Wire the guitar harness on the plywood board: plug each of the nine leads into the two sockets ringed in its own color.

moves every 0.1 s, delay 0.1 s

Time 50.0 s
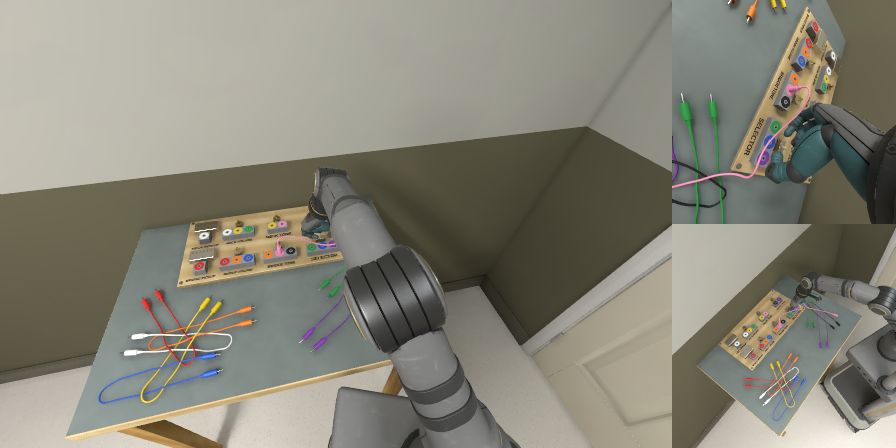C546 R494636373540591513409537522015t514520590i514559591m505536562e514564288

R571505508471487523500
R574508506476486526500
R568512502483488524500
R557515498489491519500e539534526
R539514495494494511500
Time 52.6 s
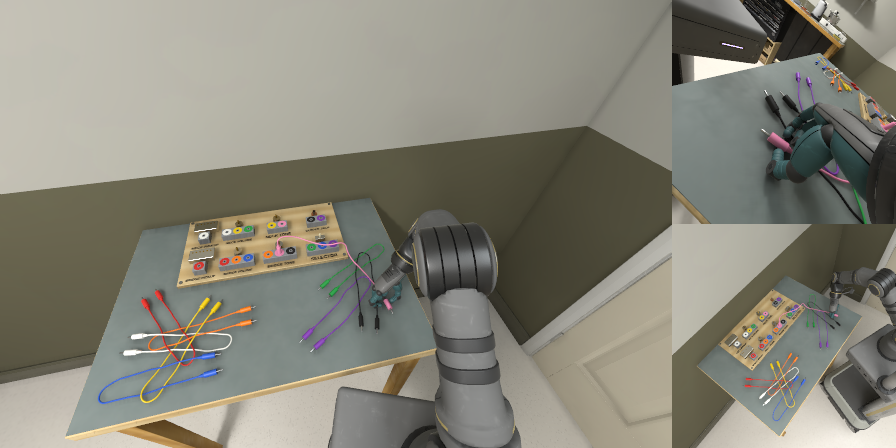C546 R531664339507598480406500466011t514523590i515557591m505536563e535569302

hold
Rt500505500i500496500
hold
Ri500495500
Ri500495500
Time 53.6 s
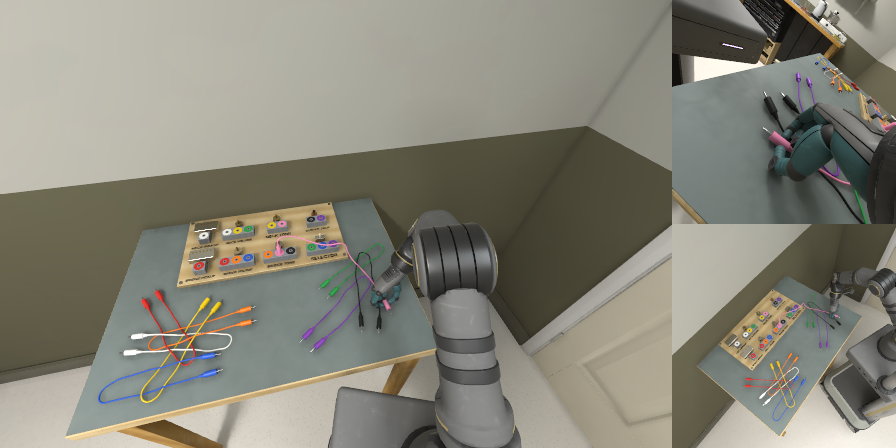C546 R531664338507598480406500466003t514527590i515550592m505536563e535569302

Rt501507497i501492496m500500497
Rt501511495i502490494
Rt501510496m500500497
Rt501510496i502491495m500500497
hold
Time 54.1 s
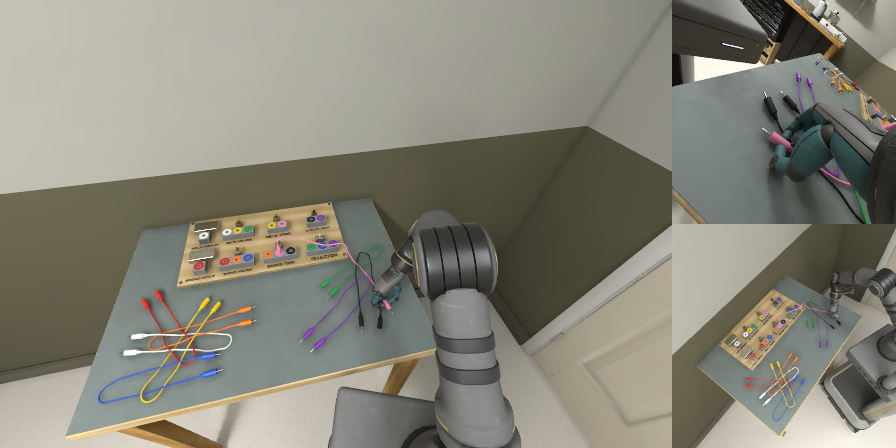C546 R531665338507598480406500466001t514528589i516547591m505536560e535569302

R501499501m500500497
R501496501i501490495
R501492501
R501487500t502507498i500493497m500500498
R501487500t502504499i501495498m500500498
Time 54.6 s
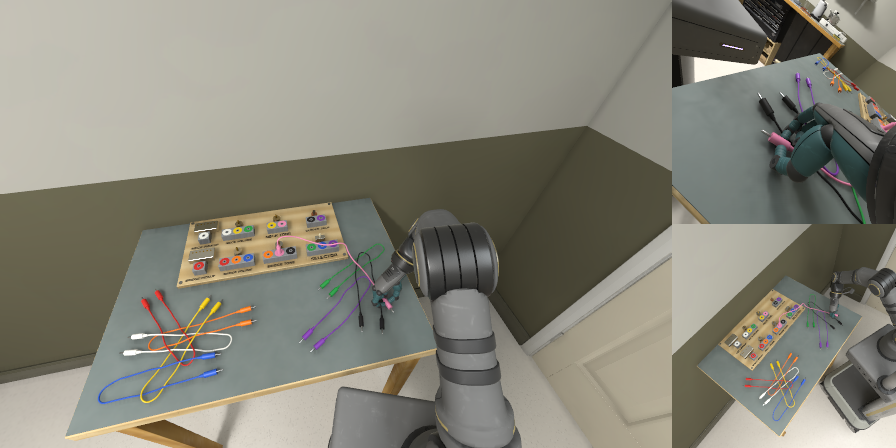C546 R531664338507598480406500466001t514529589i516547591m505536556e535569302

Rt501504499m500500498
Rt501505498m500501498
hold
hold
hold
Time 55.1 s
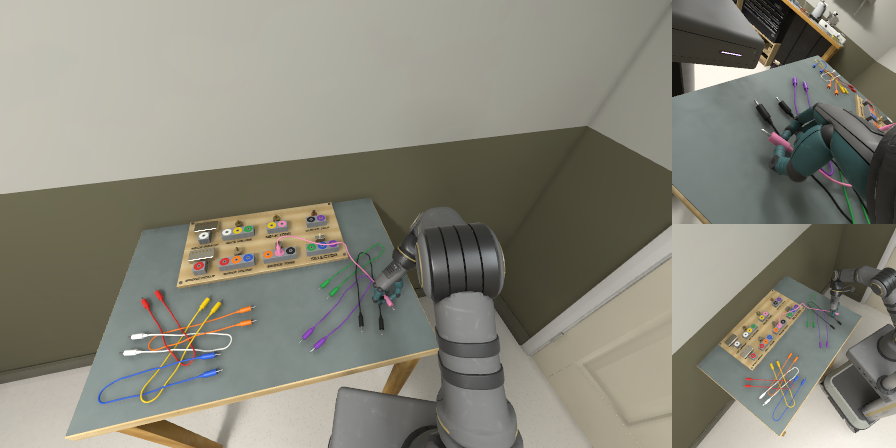C546 R531660338507598480406500466002t514528590i516547592m505537553e535567300

R502500507500504500500t501504498i501496498
R503500515500509500500i500497499m500500501
R504500522500520500500t501503499m500500502
R505500524500530500500
R505500524500538500500t500502499m500500502
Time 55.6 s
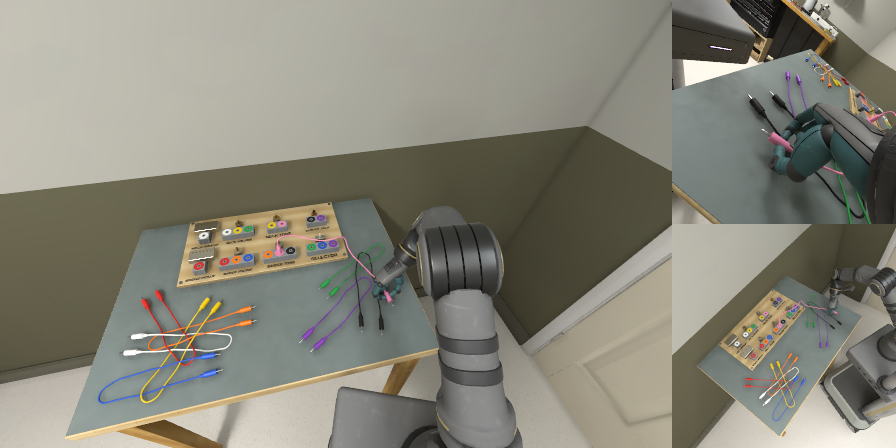C546 R532660343505598479403500475002t515528590i515548592m505537554e536569302

R505500522500541500500m500500502e504495496
R504500520500541501500t500503499e501493494
R504501518500538501500
R504502515499534500500
R504503514499529500500
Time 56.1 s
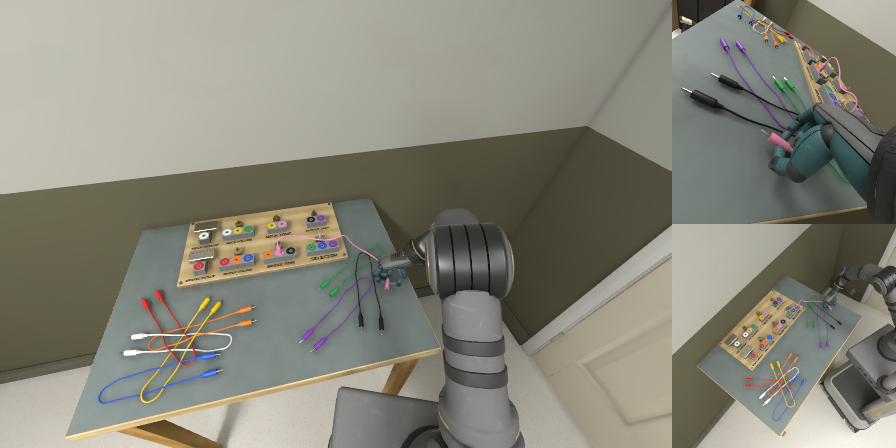C546 R533661352492598479406499534003t514527590i515548592m505537556e538567300

R503504513500523500500
R502505512500517500500
R502507508500510500500
R501508505499505501500
R501507503495501504500
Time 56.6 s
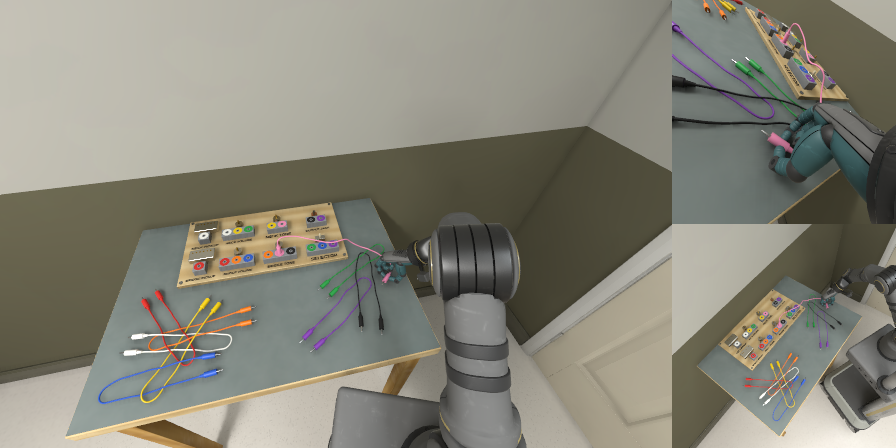C546 R534663358486597482422500563003t514527590i515548592m505537556e538566299

R501505502490500509500
R501504501486500512500
R501504500484500513500
R501504500483500513500
R500504499483499514500
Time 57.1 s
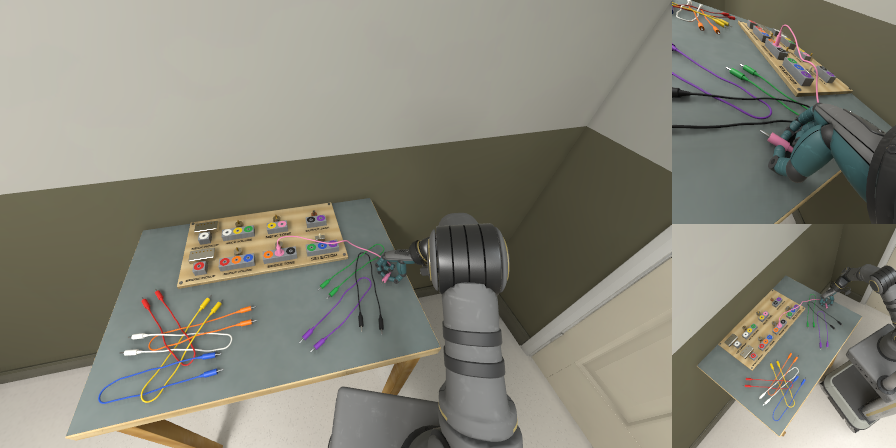C546 R534664359475592471424500564002t515527590i515547592m505537556e541572306

R500504499483500514500m500500501
R500504499483500514500
R500504499483500514500m500499500
R500504499484499513500m500500499
R500504498489499509500i501497499
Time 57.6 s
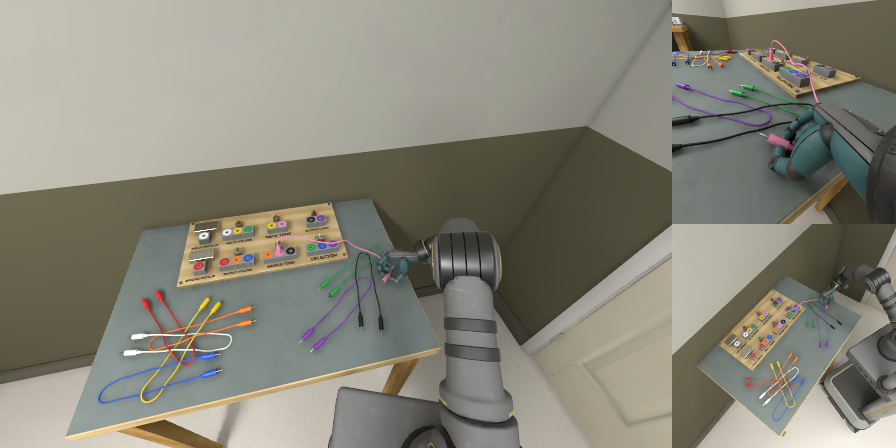C546 R534664358456573448424500564002t515527590i515547591m505537557e547584313

hold
hold
hold
R499500498t499504499i500495498
R499497498t500508498i501492496
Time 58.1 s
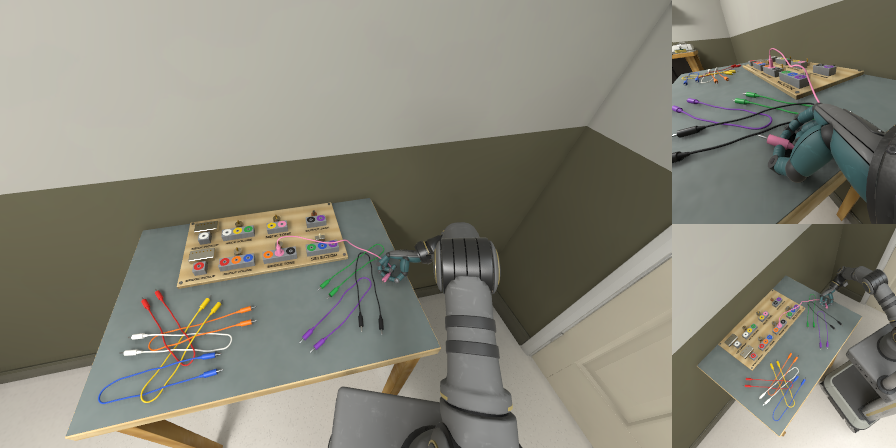C546 R534664358451564441423500564002t515527590i516547592m505537556e550589315

R499492499t501511496i502489494m500500499
R500486499t501511495m500500498e495492497
R501481500t501508497i502492496
R500479500t501505498i501495497m500500498
R500484500m500501498
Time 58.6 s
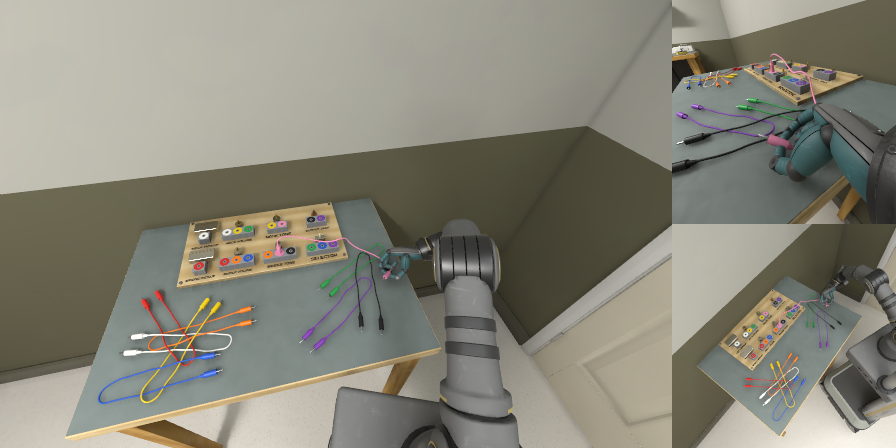C546 R533659357451564441423500564001t514528590i516547592m505537554e549586314

hold
hold
hold
R501503500
R501508500
R501515500
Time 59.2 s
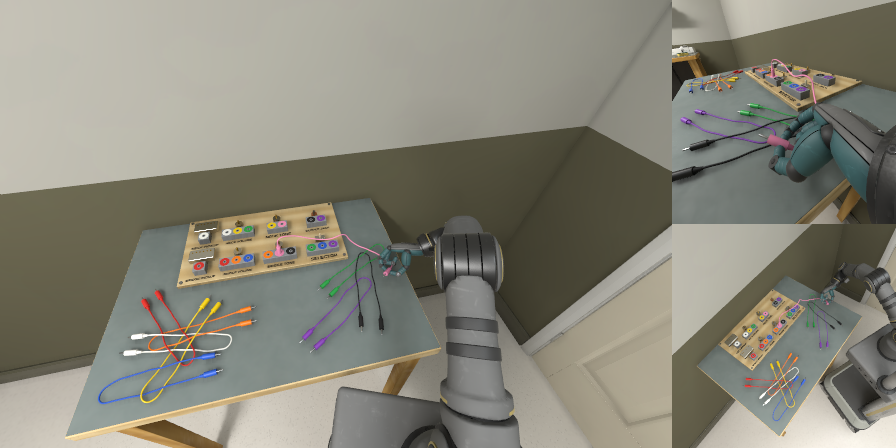C546 R533656357451564441423500564002t514528590i515547592m505538552e548584313

R500519500
R500518500
R500513500
R501507499
hold
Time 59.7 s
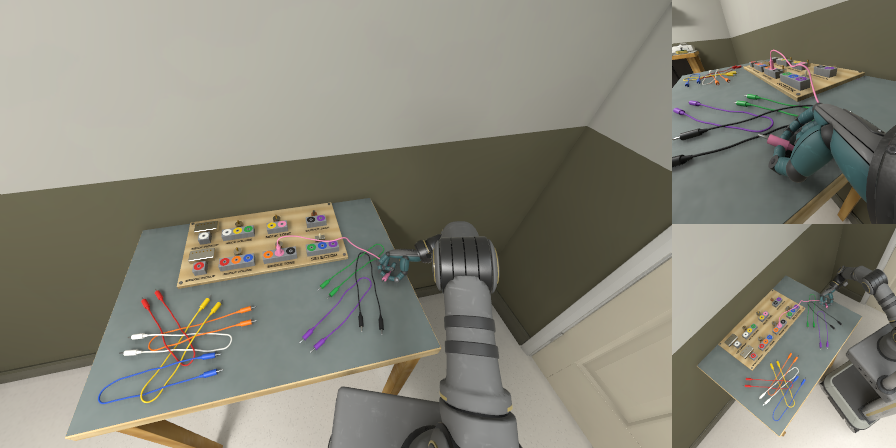C546 R533663357451564441423500564002t514528590i515547592m505538552e549589314

R501501500t500506498i501494497
Rt500507497i501493496
Rt500508497i501492496
Rt500507498i501493497
Rt500502499i500498499
Rt500499500i500501500
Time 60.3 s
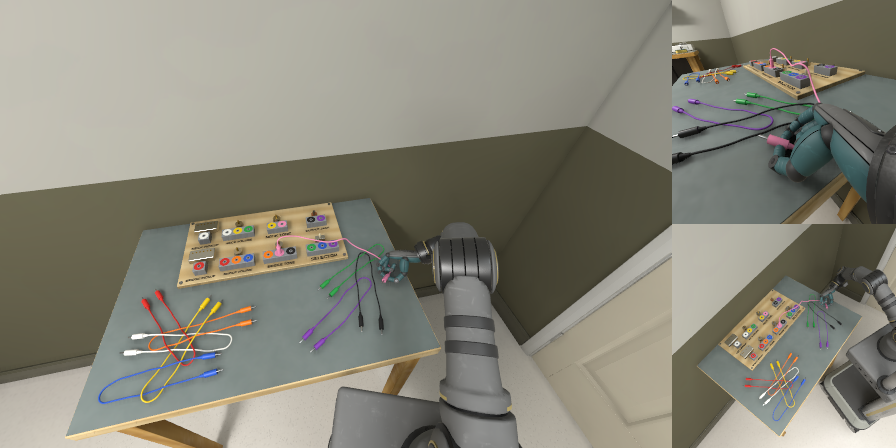C546 R533664358451564441423500564002t515528590i515547592m505538552e549589315

Rt500498500i500502500
Rt500498500i500502500
Rt500497500i500503500
Rt499494500i499508500m500500502
Rt498490500i498513500m500498504
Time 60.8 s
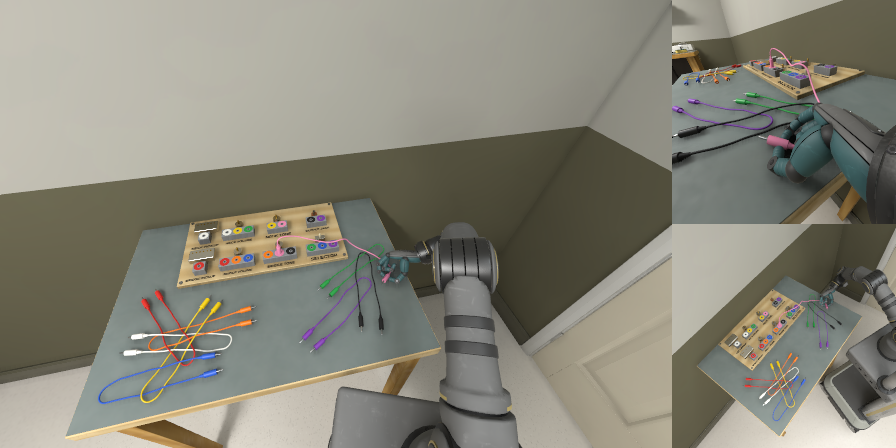C546 R533664357451564441423500564005t515526590i516549591m505538552e549589315

Rt498490501i498513500m500499508
Rt498491500i498511500m500499505
R500500500m500500509
R502494501t499499500i500501500m500500505
R504488504t500507499i501494499m500500502
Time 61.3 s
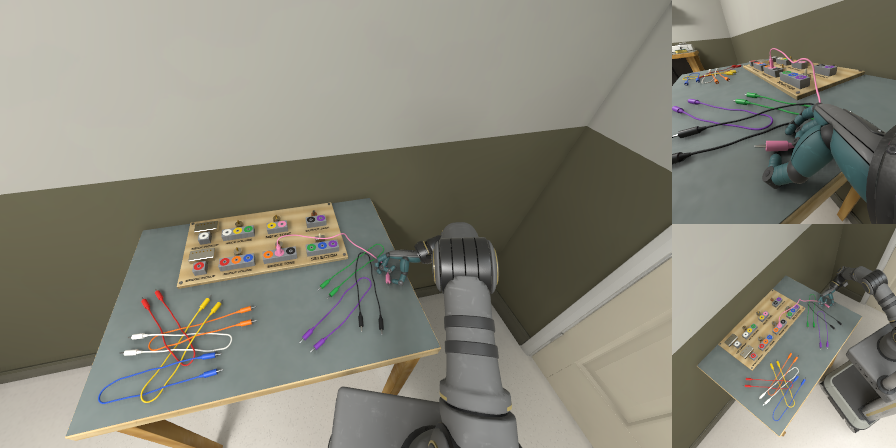C546 R533664358451564441423500564022t514515590i514562591m505537559e549589315

R511481513t501512498i502488497m500500497
R518479521t501512498i502488497m500500497
R519484522t500497501i499501502m500500501
R515490517t499495502i499502503
R508495510t500495501i499506503
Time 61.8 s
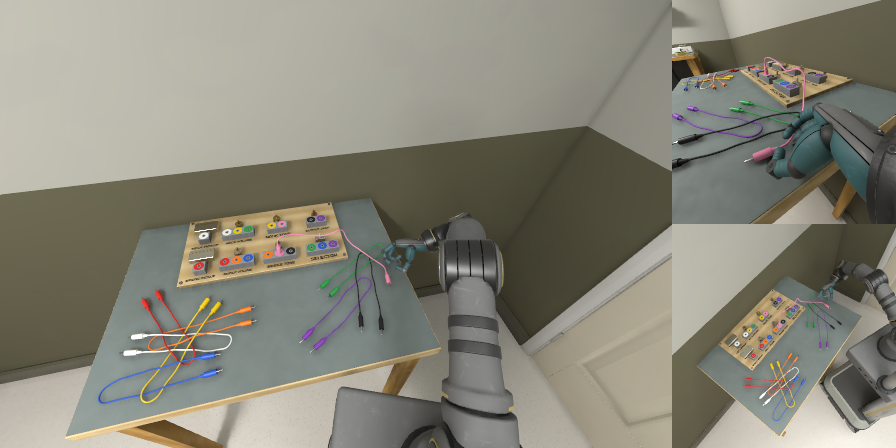C546 R538657363451564441423500564008t514524589i515553589m505536560e553591315

Rt500499501
hold
hold
R501494501501501499500i500501500
R503486503502500498500
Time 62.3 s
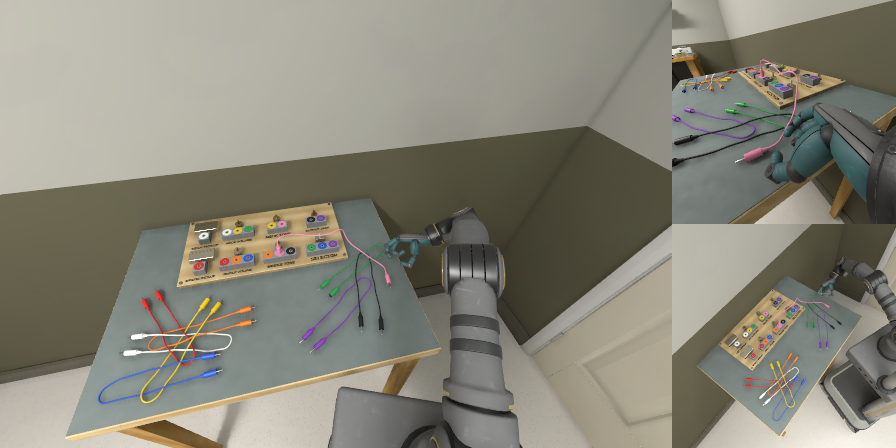C546 R540656366451564441423500564015t514519591i514559592m505536563e554594315

R507472509506500495500
R512462516510500492500
R520457526516500488500
R526462533519500485500
R526479535519499485500
